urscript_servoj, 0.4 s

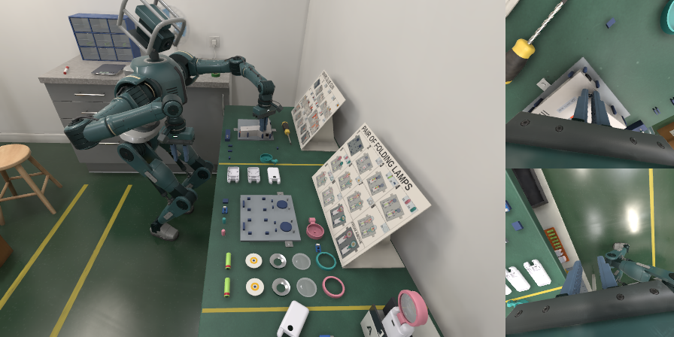R joints 122 90 -104 119 -81 105 109, 330 -409 120, 0 1 -100, -98 -19 -1, 29. L joints 98 8 -99 61 100 -87 -164, 556 25 56, 0 0 -100, -60 -80 0, 8. Torso joints 265. Base. Camera 761 -1130 695, -17 78 -61, 97 24 4
servoj([2.1235, 1.5697, -1.8167, 2.0722, -1.4089, 1.8286, 1.9022]) # right
rq_move(188) # right
servoj([1.7037, 0.1350, -1.7281, 1.0669, 1.7538, -1.5135, -2.8680]) # left
rq_move(237) # left
set_torso([0.265])
set_base([0.000, 0.000, 0.0000])

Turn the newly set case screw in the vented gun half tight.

servoj([1.7015, 0.1352, -1.7240, 1.0664, 1.7498, -1.5158, -2.9123]) # left
rq_move(213) # left
